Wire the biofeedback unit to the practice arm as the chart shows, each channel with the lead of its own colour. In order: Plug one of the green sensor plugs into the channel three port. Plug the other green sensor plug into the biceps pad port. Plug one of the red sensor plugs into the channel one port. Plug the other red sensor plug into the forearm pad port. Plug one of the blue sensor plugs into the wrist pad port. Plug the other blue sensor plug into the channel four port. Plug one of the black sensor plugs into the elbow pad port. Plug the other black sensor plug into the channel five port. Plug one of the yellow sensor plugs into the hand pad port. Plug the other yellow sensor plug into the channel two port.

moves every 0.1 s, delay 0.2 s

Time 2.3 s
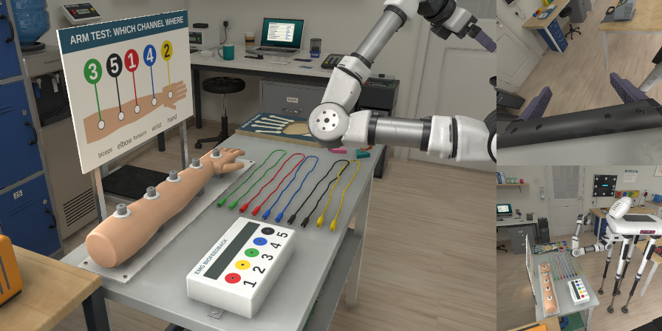C525 R640541520582554521517511402110e544580478

hold
B495498506
B484493521
B470487538
B461483550
B460483552
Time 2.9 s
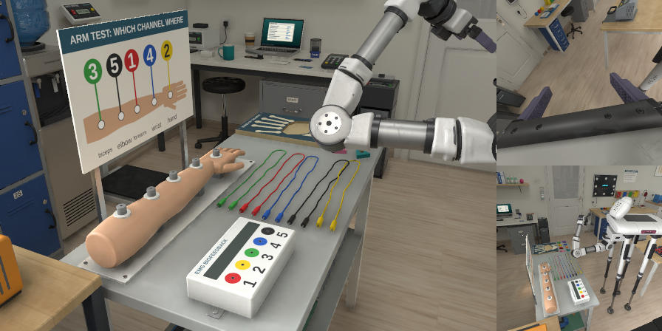C525 R639541517580554525523511403110e546580469

B467486543
B481492525
hold
hold
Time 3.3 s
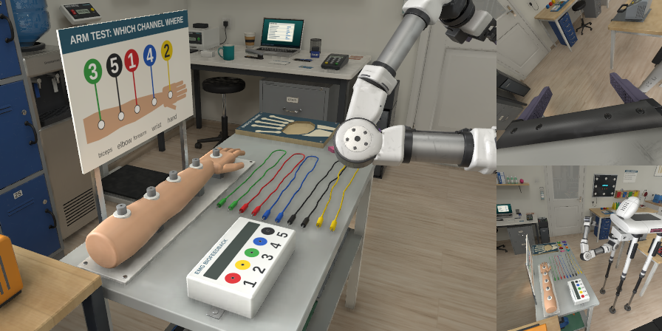C525 R641541507577554535534511407110e553580448

hold
hold
hold
hold
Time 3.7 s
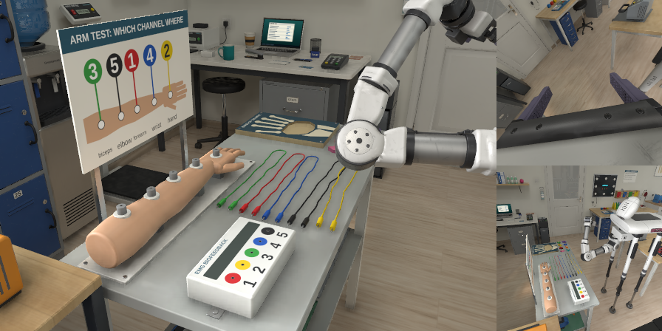C525 R640541507577554535534511407110e553580449

hold
hold
R486504498498498503460
R470509496497496507460
R456513493495494510460
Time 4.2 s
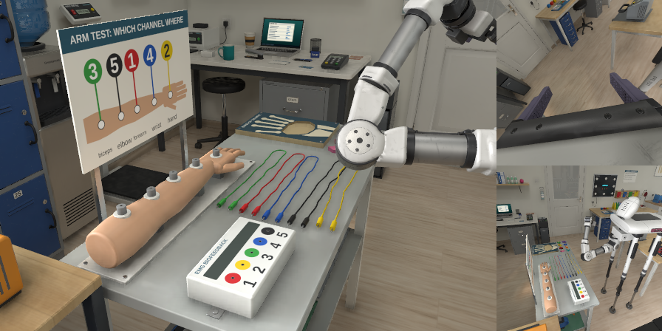C525 R640541507577554535534511407110e553580447

R449516492494493512500
R445517492493492513500
R443518492493492513500
R442519491492492513500e499483459
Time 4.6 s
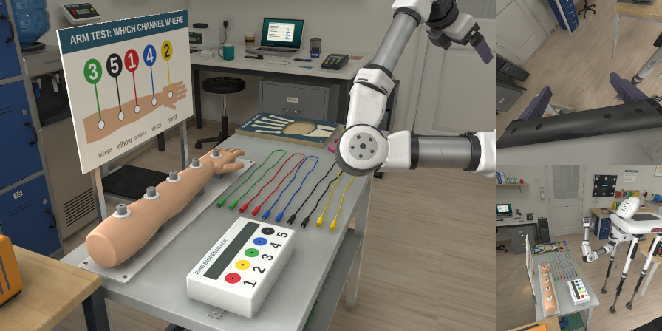C525 R621547505565567536541510409110e551580436

R442519492491491513500
R443519491491491513460e506460441
R443520492491491512460e511453440
R442520491491491512460e515452449
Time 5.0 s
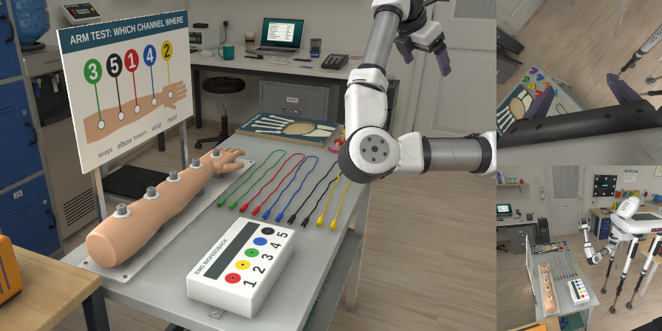C525 R598554501548581534550507414085e552571419

R443520492491491512460e515460467
R443521492490491512473e513466479
R443521492490491512500e512469486
R443522492490491511500e510472493
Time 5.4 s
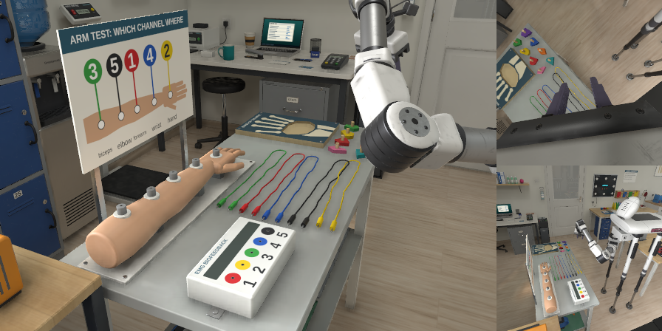C525 R574563497529592527560505420027e558554402

R444523492489491511500e506480500
R444524493489491511500e502488506
R445524494489491511500
R446525493488491510500
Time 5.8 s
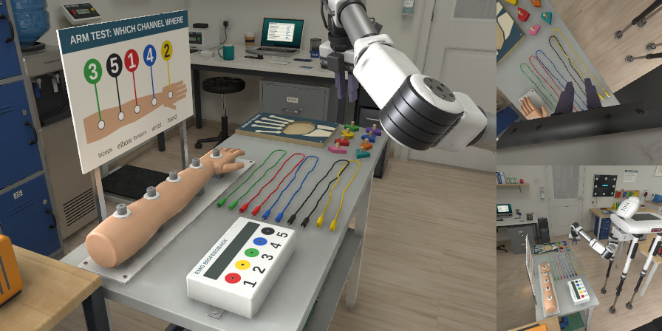C525 R550571493512598515569503427022e560546401

R447525494488491509500
R446527494488491509500
R447528495488491509500
R448529495488491509500
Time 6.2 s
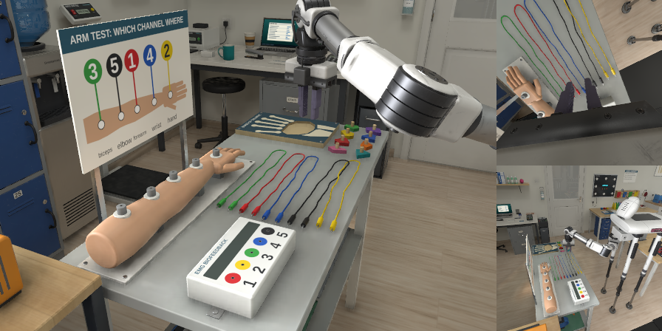C525 R527581490499600499577501437022e559544408

R450530495488492509500
R451531495488492508500
R453532496488492508500
R457531497488492507500
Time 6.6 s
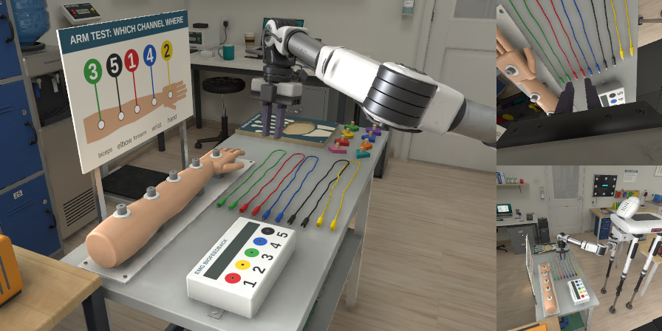C525 R506593486488597481585500447022e556547420

R463529498490493506500
R472524499493495505500
R479519500495497503500
R489511502
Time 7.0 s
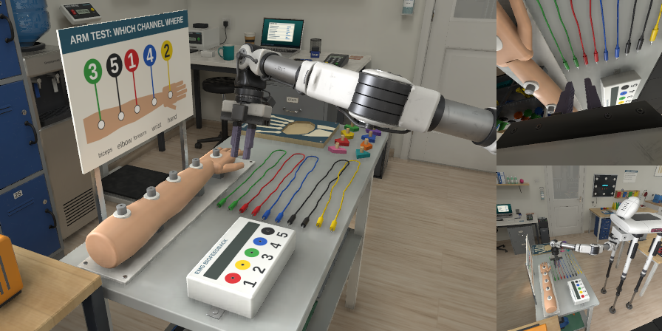C525 R489604483484592465590499457022e553553433

R497505503
hold
hold
hold
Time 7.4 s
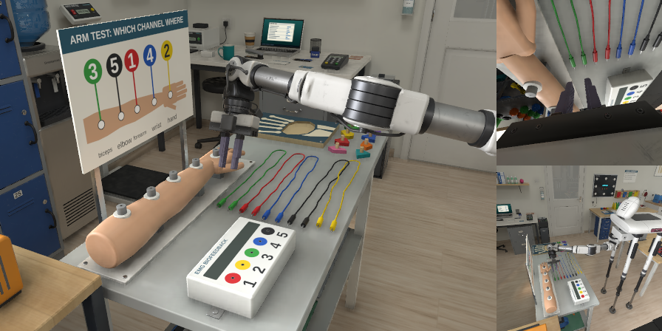C525 R484608483483591461591499458022e553555437

hold
R500500501
R500501502
hold
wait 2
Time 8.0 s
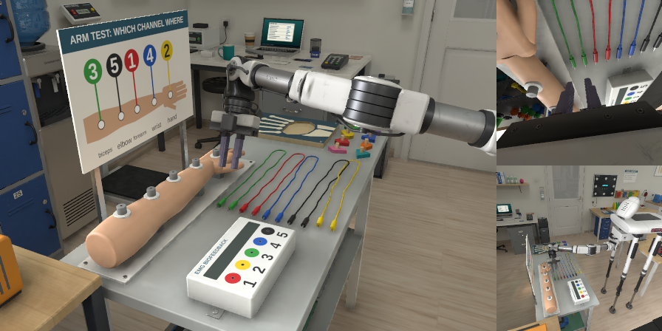C525 R485608484483591462591500458022e553555437

R497510499501500502495
R495520497502500504500
R494528496502500504500
R494530496502500504500
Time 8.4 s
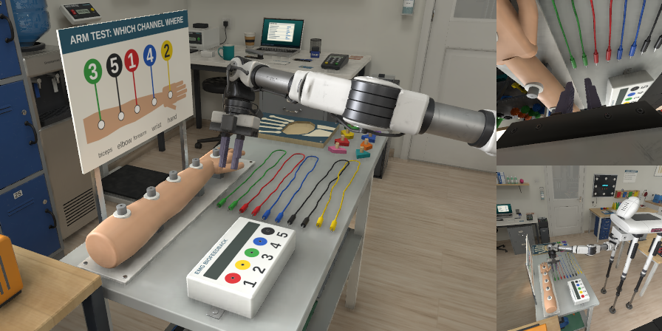C525 R484611484481591462591502458022e553557436

R495530497502500504500
R496527497501500503500
R497522497
R498519498
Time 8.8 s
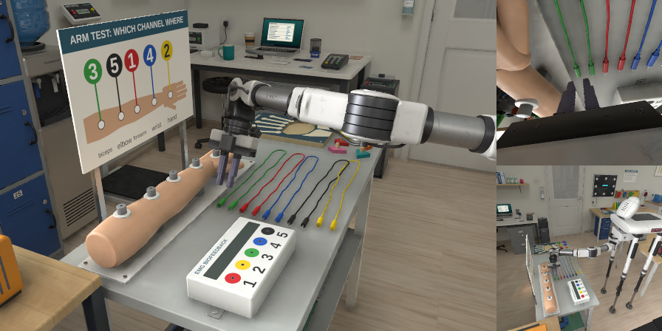C525 R482623482476590465591508458017e552562432

R499515498
R499510498
R499505499
hold
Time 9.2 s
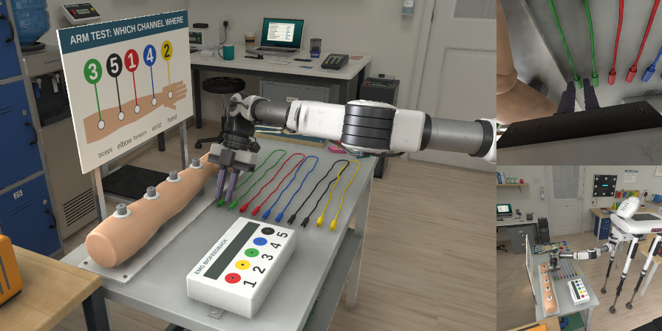C525 R481630481475590465591508458017e551565432

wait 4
R500500499
hold
hold
hold
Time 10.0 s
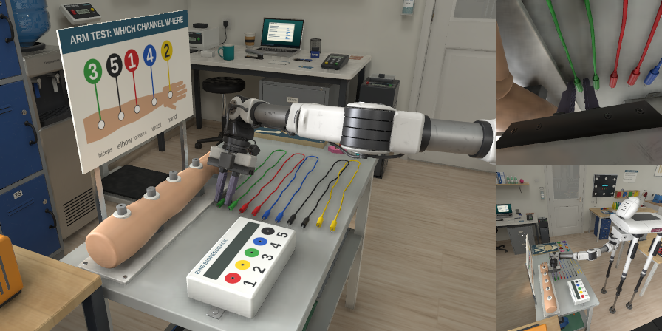C525 R480631481475590465590508458017e551565432

R500500500500500500484
hold
hold
hold
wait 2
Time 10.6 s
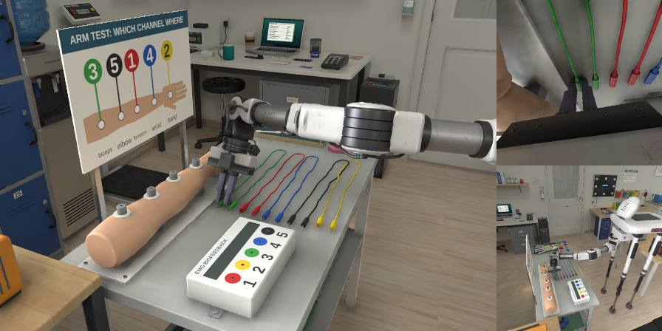C525 R480631481475590465590508458011e551565432

R500498500
R500488498501500500500
R501478497502499500500
R501474496505495498500
R501475496508490496500
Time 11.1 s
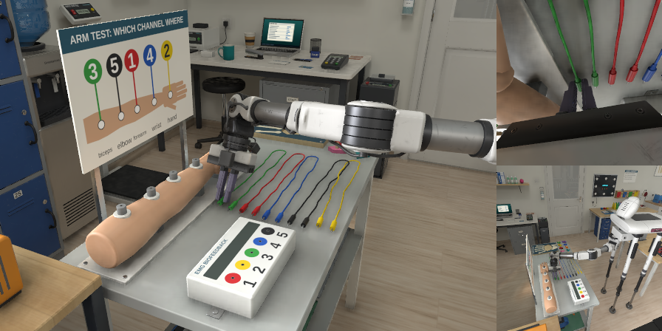C525 R481626480475591466591509459011e552563430

R501476493511487495500
R502475492513487495500
R503474491513486495500
R503474490513486496500
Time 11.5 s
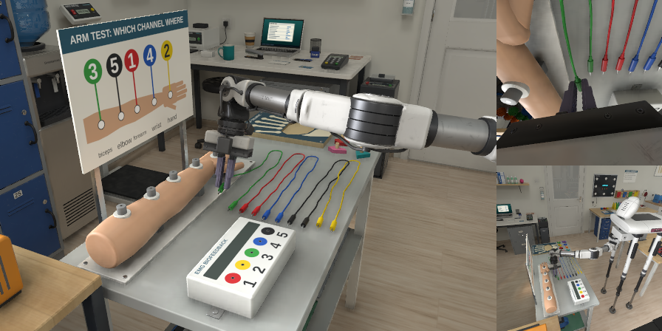C525 R481616478486596476596508475011e552559426

R503475488513486497500
R504476486514486498500
R504477484514486498500
R505479483514487499500
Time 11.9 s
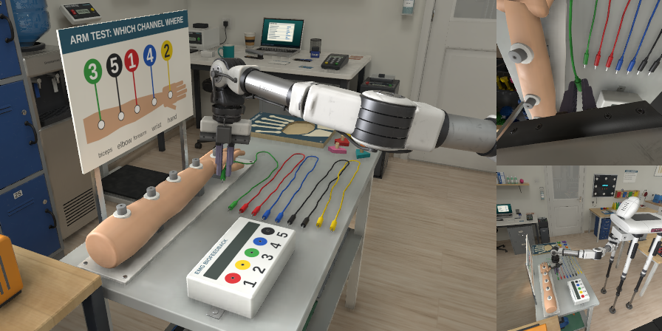C525 R483606473493600493600507496011e554556416

R505481481514487500500
R506483479514486500500
R506485477514486501500
R506487476514487502500
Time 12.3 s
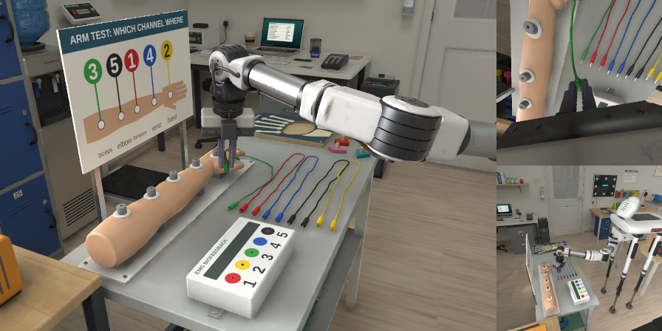C525 R485598465493599512598505517011e558556401

R507490475514487503500
R507492474514486503500e521515457
R507495474513486504500
R507497473513487504500
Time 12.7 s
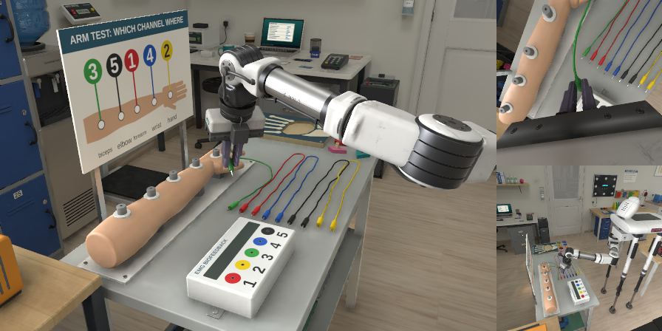C525 R488593455485594529593504536011e566559382

R507498473513487505500
R507499473513486506500
R507501473512486507500
R507502473512487508500
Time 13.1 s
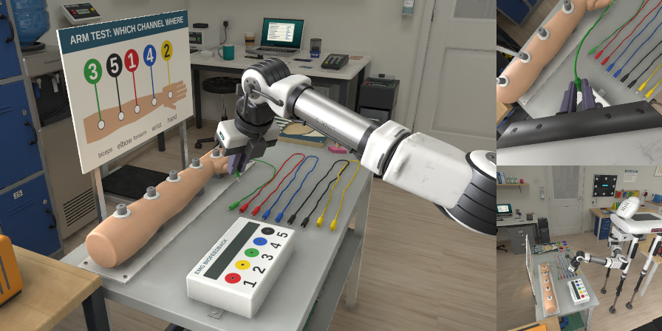C525 R491593444471586542584502554011e578567366

R507503473512487508500
R507505473511487508500
R506507473510486509500
R506508474510486510500
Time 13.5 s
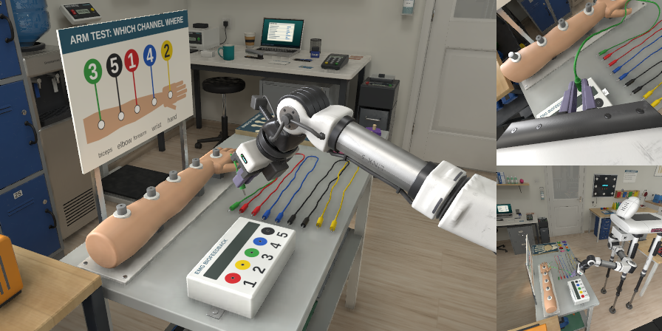C525 R494594433453574548572501569011e593576354

R506510475509487511500
R505513476509487511500
R505516478508487511500
R504518481507487511500
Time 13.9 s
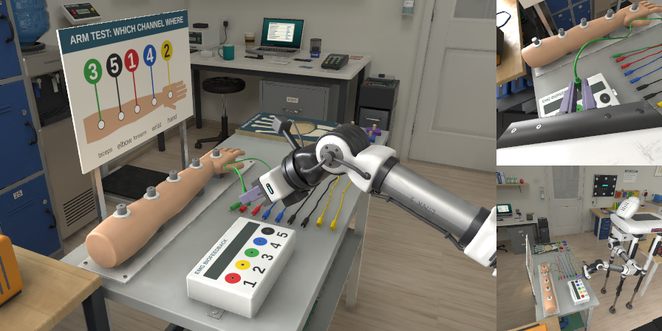C525 R497598422434559546557500582011e609588347

R503518486506488510500
R502517491505491508500
R502516494502495505500
R501516495501497502500
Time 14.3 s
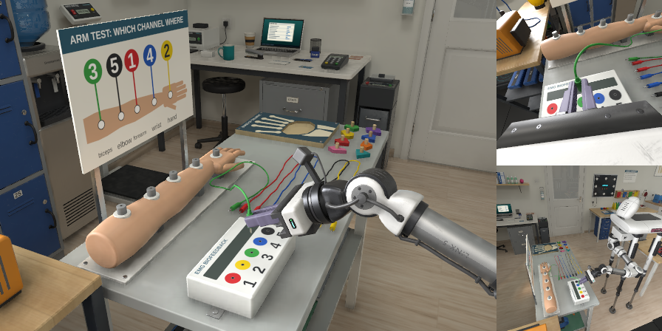C525 R498606416419544539544500590011e620604348

R500511498
R500505499500500500500
hold
hold
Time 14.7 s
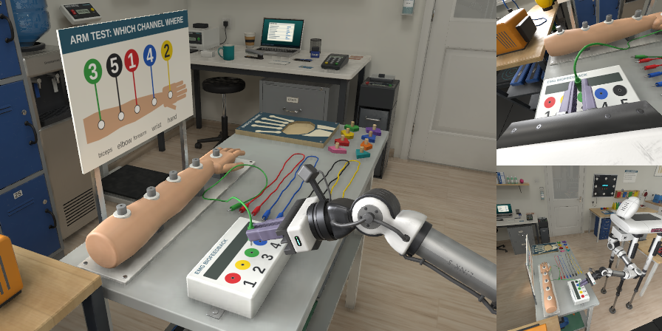C525 R498610415418542538541500591011e623608349

R500505500500500501500
R501510500501500502500
R501512500
R501510500
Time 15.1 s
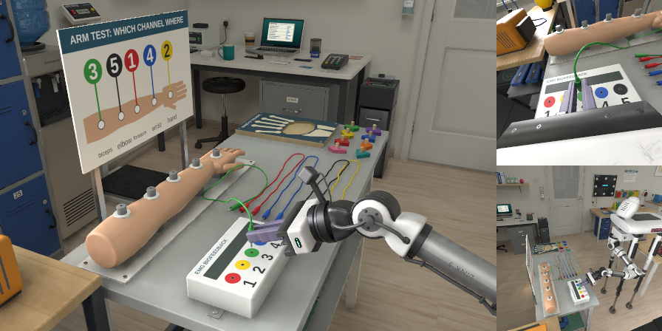C525 R498612415417541538542500591011e624610349

R500510500
R500512500
R500515500
R500516500e503513506
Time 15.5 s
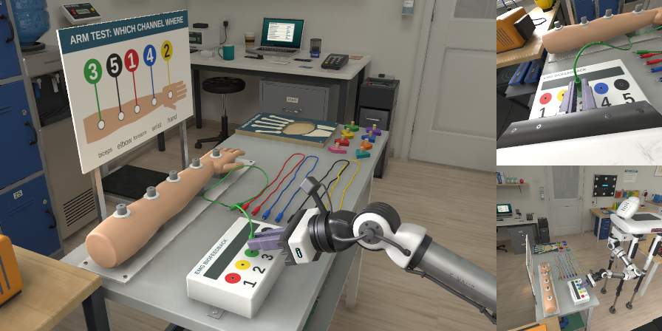C525 R499616415417540538542500591011e626614351

R499516500e501515508
R499514500e499512507
R500506500
R500501500
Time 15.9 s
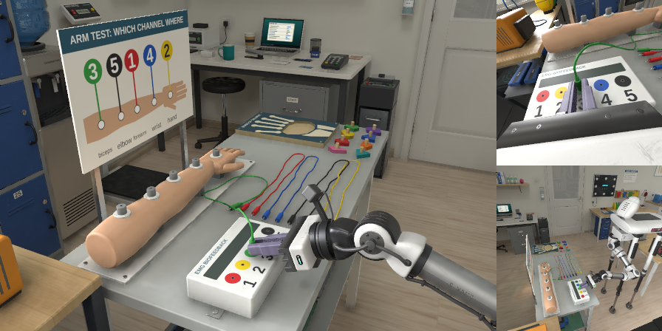C525 R499618415416538539542500591011e627619353

R500499500
R500497500
hold
hold
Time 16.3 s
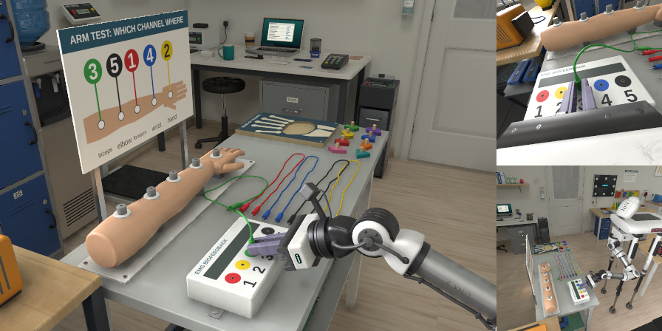C525 R499618415417541538542500591011e626618353

hold
R500497499500500501511
hold
hold
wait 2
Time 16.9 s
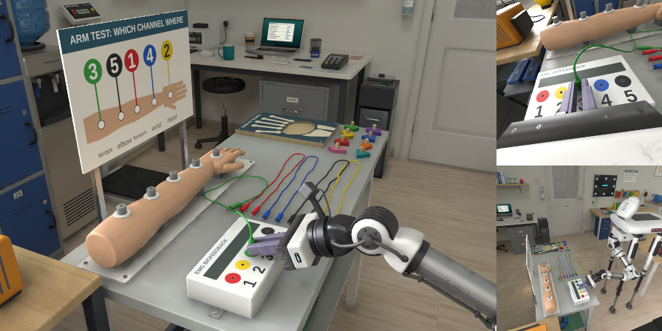C525 R499618415417541538542500591011e625618353

hold
Re500507504
Re499517510
Re498525516
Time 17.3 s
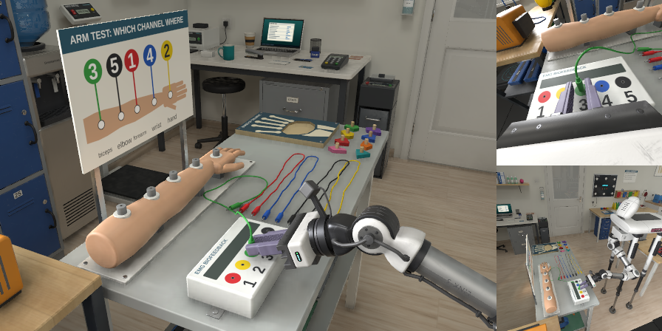C525 R499617415417540538542500591022e626618353

Re498528520
Re497527521
R503499500e498525521
R511492497500501499500e503518514
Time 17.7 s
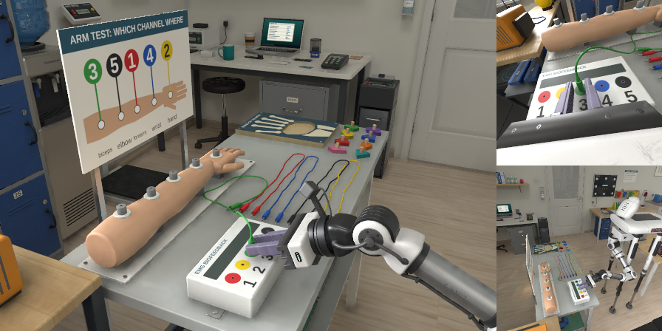C525 R499617415417540538542500591022e625629361

R518485495499502498500
R518482496497507495500
R513482500495512492500e492459471
R508481503494515490500e484451470
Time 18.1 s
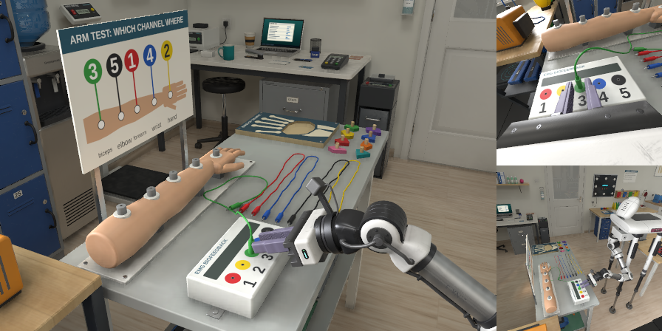C525 R504613413418542539543500590022e626630361

R506481505494515490500
R504480508493515490500
R502481510492515490500
R500482513492516491500
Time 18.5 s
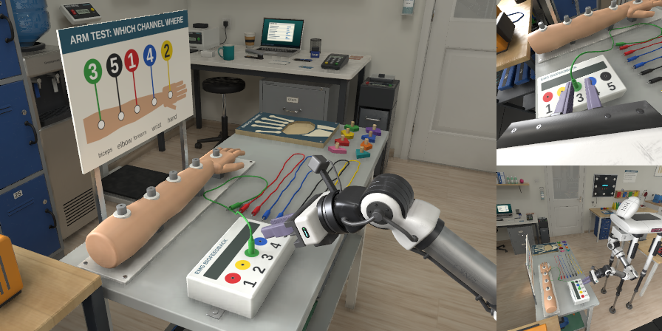C525 R507605415434556550561500579022e618612352

R498485515492516492500
R497488517491515492500
R497491518490515493500
R496492519490515494500
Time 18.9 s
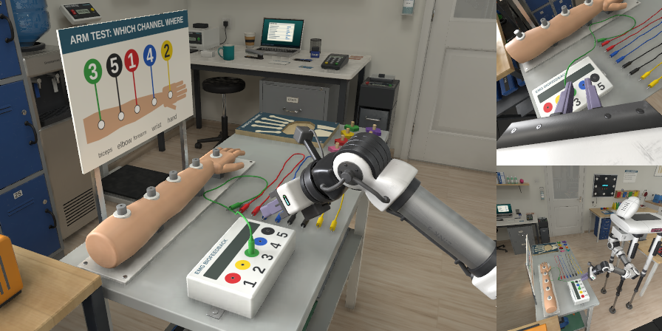C525 R507598420454570555577500564022e604596351

R496494520490515494500
R495496521489515494500
R495498521489515495500
R495499521489515496500
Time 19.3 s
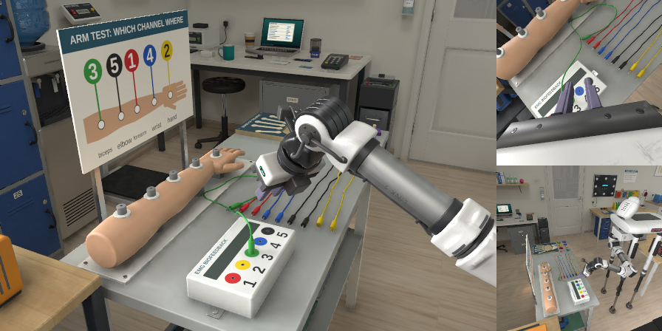C525 R505595428473581552589500546022e590584357

R494500520488515496500
R494500520488515497500
R494501521488515497500
R494502520488515498500
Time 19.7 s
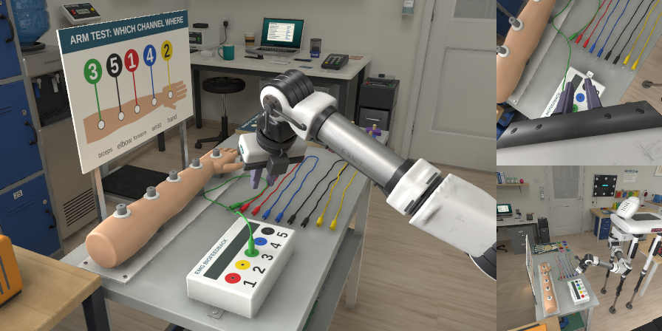C525 R503594437489590541597500526022e578574366

R494502520488516499500
R494502520488515500500
R494502521487515501500
R494503521487515501500
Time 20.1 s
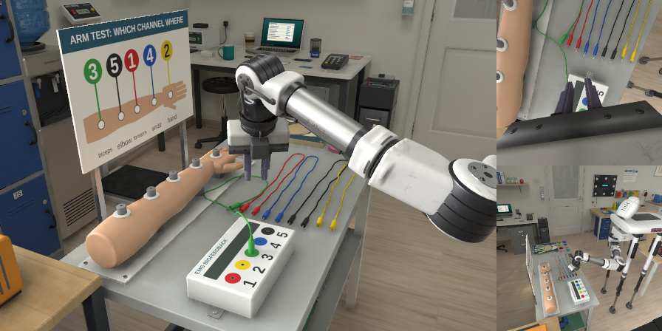C525 R500595445499596527600500504022e568567378

R495504521488515501500
R495504521488515502500e489481528
R495505521488515503500e491478528
R494505520488515504500
